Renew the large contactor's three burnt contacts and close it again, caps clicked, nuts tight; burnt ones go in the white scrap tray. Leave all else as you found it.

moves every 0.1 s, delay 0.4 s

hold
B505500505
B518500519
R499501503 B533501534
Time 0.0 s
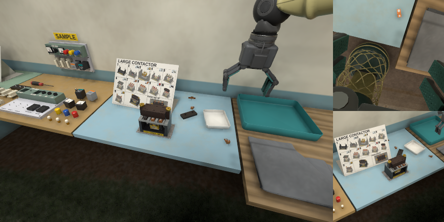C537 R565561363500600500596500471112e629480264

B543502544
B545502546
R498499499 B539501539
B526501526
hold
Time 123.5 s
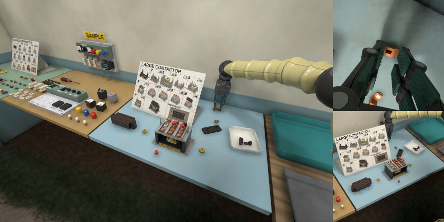C537 R581632445500600500595500469022e610542333

R500511500
R500507500
R500504500
hold
hold
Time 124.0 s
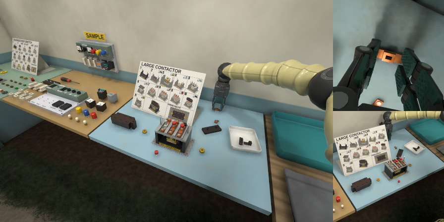C537 R581637446501600499594499467035e608544335

R500500500500500500478
hold
R500498500
R500493500501500501500
R500482500e505493496
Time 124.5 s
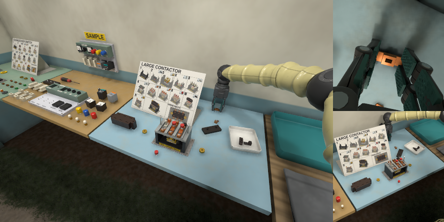C537 R581639446500600499594499467035e608545335

R500472499500500500492e502489496
R499462499e499483495
R499455500e497479494
R500451500e496479494
R500451499e496480494
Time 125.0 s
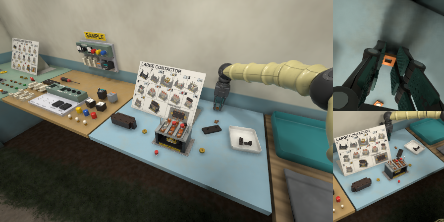C537 R581635446500600500594501466019e609544334

R499451500e495480494
R498451499e494481495
R493452495500497500500e494479493
R487451490500494500500e496476490
R476450482499488500500e497473487
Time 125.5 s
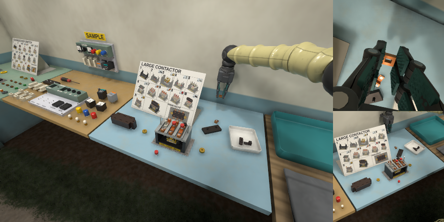C537 R581611446500600500594500467019e608533330

R466451474499483500500e498469484
R458453468500479500500e500468481
R455456466500477500500e499471481
R454464465499476500500e498476484
R454475465499476501500
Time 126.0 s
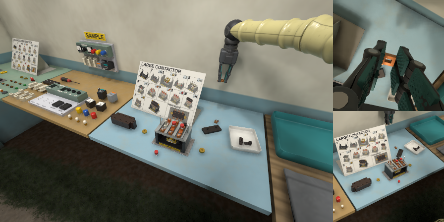C537 R575584442500600500597500476019e606520325

R454487466499476501500
R454495465499476500500e499490493
R453501465499476500500e500495496
R454507466499476501500e499497498
R454516466499476501500e498500501
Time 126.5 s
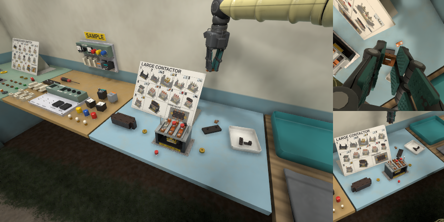C537 R552563423500600501598499519019e605504315

R453525465499476500500e497504505
R453535466499476500500e496508509
R454543467499477501500e494512512
R458548469499478501500e493515515
R465549473500482501500e492516516
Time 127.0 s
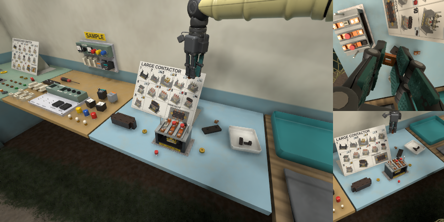C537 R526565404500600501579499561019e604500312

R476548482500488501500e494517516
R487544490500493500500e496518514
R495536495
R498526498500499501500
R499514499
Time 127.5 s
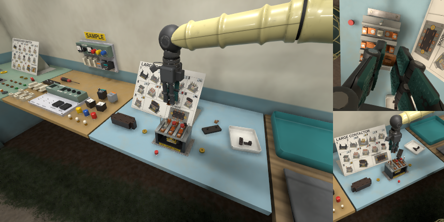C537 R503587387500600501548499588019e600506319

R500507500
hold
hold
R500500500
hold
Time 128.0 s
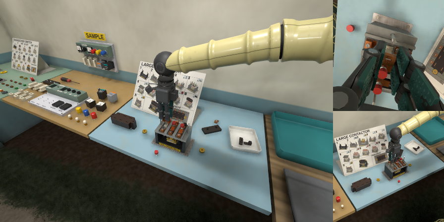C537 R500604384499600500542500591019e599513324

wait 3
R500500499500499499500
R500502499
R500504500
R500505500499500500500
R500505500
R500505500
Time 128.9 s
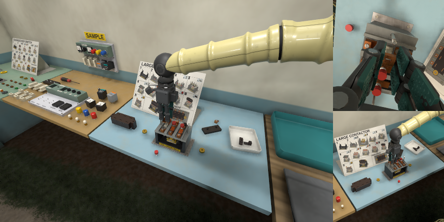C537 R500605384500600500542500591019e598513324

R500505500
R500505500e501504502
R500505500e501504502
R500505499e501503502
R500505499e500503502
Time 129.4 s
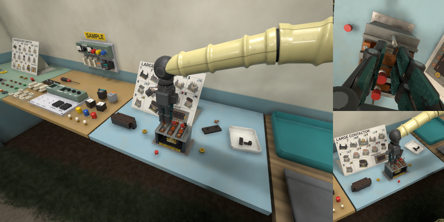C537 R500608384500600500542500591019e598514325

R500505500
R500505500
R500505500
R500505500
R500504500
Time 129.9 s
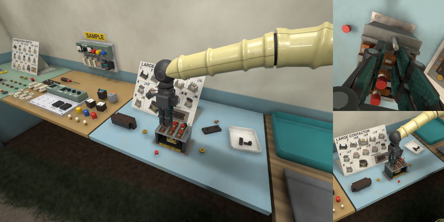C537 R500611384500600500542500591019e598516326

hold
hold
hold
R500499500500500500514
hold
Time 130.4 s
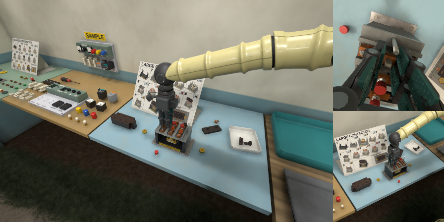C537 R500614384500600499542500591019e598517327

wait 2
R500499500
R500496500
R500489499501500500500
R500478499e502491494
R499469499e502489493
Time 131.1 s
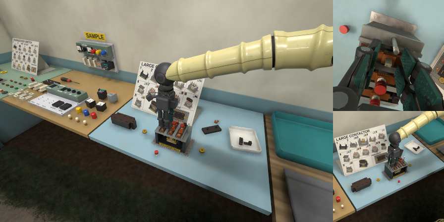C537 R500614384500600500542500591033e598517327

R499464499e501486491
R496469493e499486491
R492482484e498489493
R488502473e497493496
R483521464e494497500
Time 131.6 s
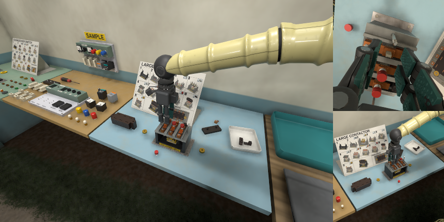C537 R500605384500600501541499591033e599513324

R481536461e490501505
R482544464e488505509
R487545473e489510511
R493543484e490514512
R497538493e493515512
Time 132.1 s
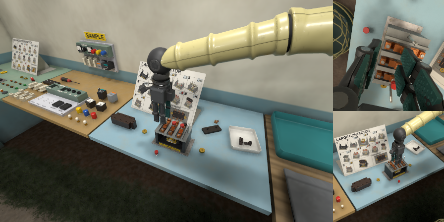C537 R495600372500600501542499591033e598507321

R499529498e495513510
R500519499
R500510500
R500504500
hold
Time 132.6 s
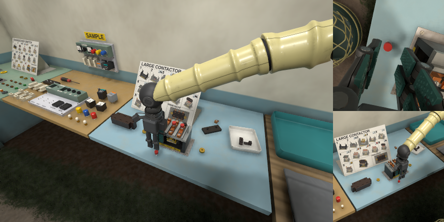C537 R489624360500600500542499591033e591513327

hold
R500501499
R500503499
R500508500
R500512500
R499514500
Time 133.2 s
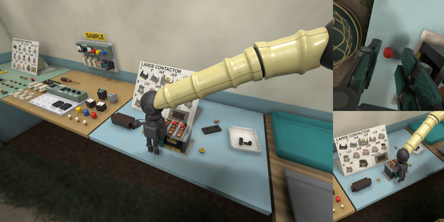C537 R489630360500600500542500591033e590515329

R499514500e499509505
R500509500
R500505500
hold
hold
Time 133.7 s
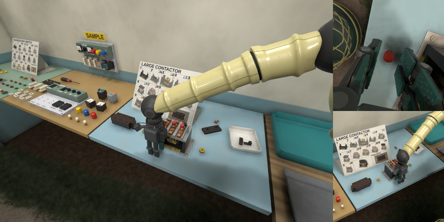C537 R489635360500600500542500591033e589517330

hold
hold
R500500500500500500476
hold
hold
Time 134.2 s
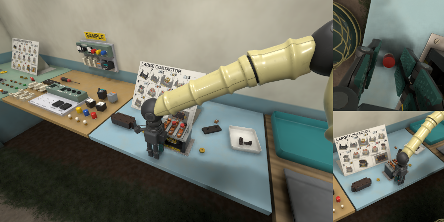C537 R489637360500600500542500591033e589519331

hold
hold
hold
R500498500500500500495
R500496500
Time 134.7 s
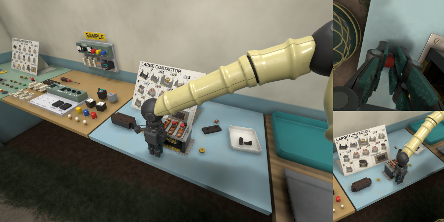C537 R489637360500600500542500591013e589519331

R500488499
R500476499
R500464501499500500500e510487490
R501456502e512486488
R505453509e513484486
R510451520500500500500e514486486
R515451531e514491489
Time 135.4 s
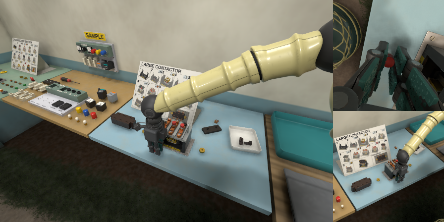C537 R489632359500600500542500591013e590515329

R519455540e512496492
R519467541e508501497
R516486534
R511504524
R505518512
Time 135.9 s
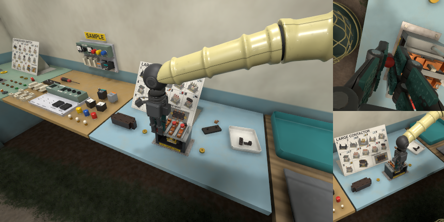C537 R493606368500600500541500591013e597509322

R501521504
R500514501e501507504
R500506500
hold
hold
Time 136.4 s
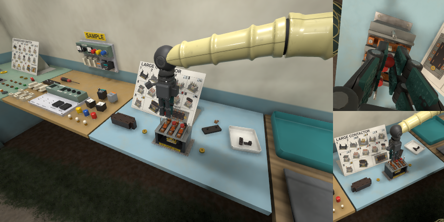C537 R500601383500600499542501591013e599511323

R499500499
hold
hold
hold
hold
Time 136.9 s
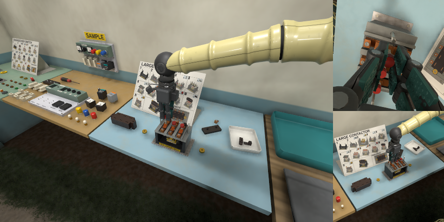C537 R500605384500600500542500591013e599513324

R499501500
R499502500
R499504500
R500505500
R500505500
R500505500
R500506500
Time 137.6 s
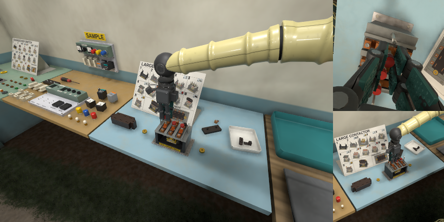C537 R500605384500600500542500591013e599513324

R500506500
R500505500
R500505500
R500505500
R500505500
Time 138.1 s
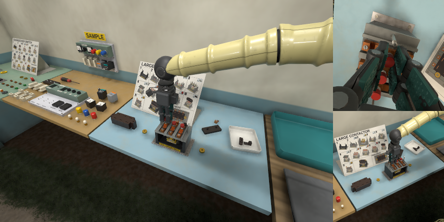C537 R500608384500600500541500591013e599514325

R500507500e501505503
R500508500e501506503
R500500500e499498499
hold
R500500500
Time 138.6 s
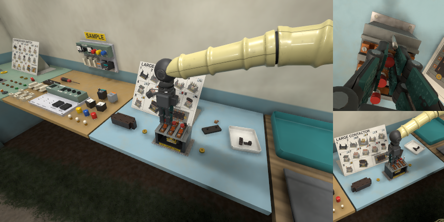C537 R500610384500600500541500591013e598515326

hold
hold
hold
R500500500500500500515
hold
hold
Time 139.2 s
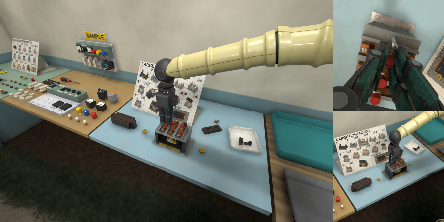C537 R500610384500600500542500591013e598515326

hold
R500498499
R500496499
R500490500
R500481500
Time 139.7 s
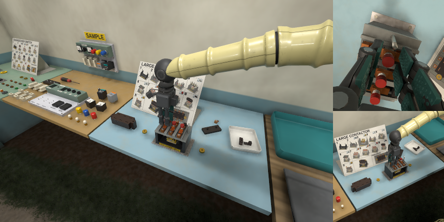C537 R500610384500600500542500591028e598515326

R502474499
R507472496e508489489
R516476492e516491487
R526484488e524492483
R531494485500501500500e528495482
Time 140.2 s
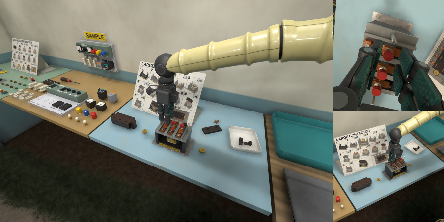C537 R500604383500600500542500591028e599512324

R530505485e527501485
R525514488e521504490
R515523493e512508499
R506526497e504510505
R501525499e500510507
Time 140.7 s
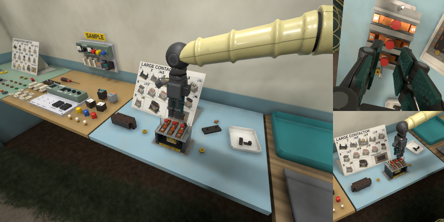C537 R512596378500600501542500591028e609507316

R500519500e498508506
R500511500e498504504
R500505500e499502502
Re499501501
hold
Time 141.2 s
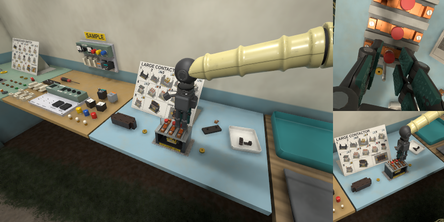C537 R518608375500600500542500591028e615512315

hold
R499500499500500500481
hold
R500500500
hold
R500499500
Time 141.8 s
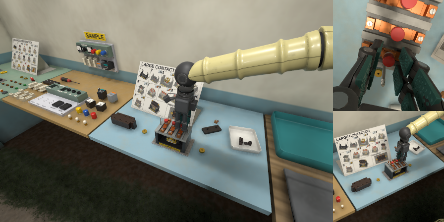C537 R518610375500600500542500591028e615513316

R500498500500500500495
R500496500
R500494499
R499496500
hold
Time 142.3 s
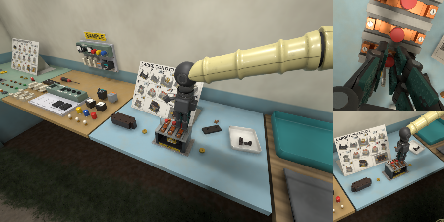C537 R518610375500600500542500591013e615513316

R500499500
hold
hold
R500498500
R499495500
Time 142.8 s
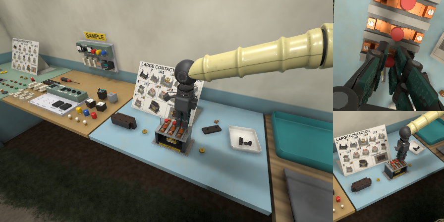C537 R518608375500600500542500591013e615512315

R499487500
R500479500e501494495
R500475499e501492494
R499476497e500491493
R496485491e499492494
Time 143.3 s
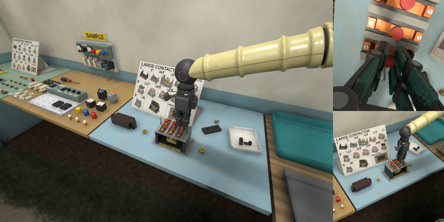C537 R518607375500600500542500591013e615511315

R491497483e498494496
R486514473e496497500
R483528464e493499504
R482538462e491503508
R484543466e487507512
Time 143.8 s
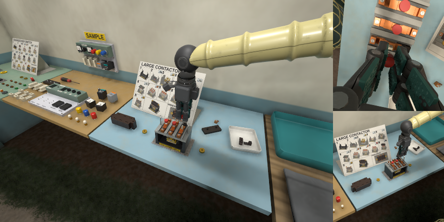C537 R517596373500600500542500591013e615507311

R488545476e488511515
R493545485e490514516
R497542493500500500500e491516516
R500540498e492517515
R500530500e494514512
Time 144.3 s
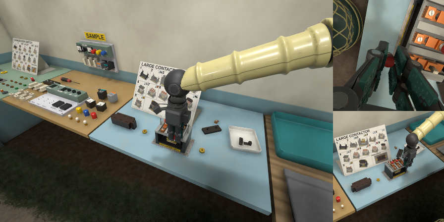C537 R509612356500600500542500591013e611507314

R500522500
R500513500
R500506500
hold
hold
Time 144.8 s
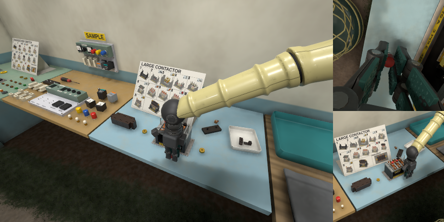C537 R507634351500600500542500591013e606515322

R500501500500500500516
R500499500
R500497500
R499493500
R499483499
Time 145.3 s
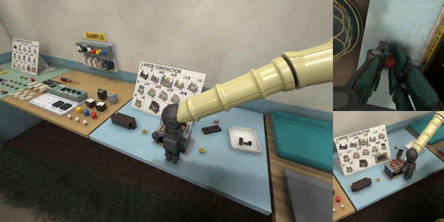C537 R507638351500600500542500591013e605516323

R500471500e507489489
R501461501e511486485
R502455504e510485484
R505452513e511485483
R510453523e511489485
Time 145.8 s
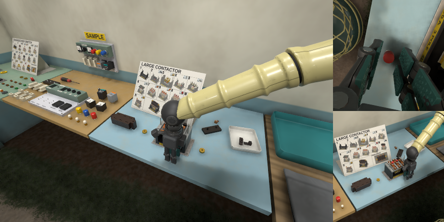C537 R507632351500600500542500591029e606514322

R515456534e511495489
R519463541e509500494
R518480538e505505500
R514497531e502508505
R508515519e500511509
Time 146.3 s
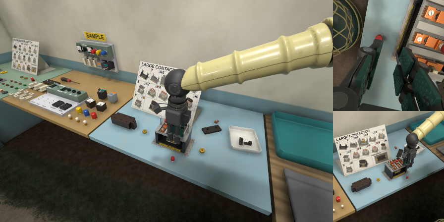C537 R511607359500600501542500591029e612506313

R504527509e499512510
R501531503e498512510
R500527500e498510508
R500517500
R500509499
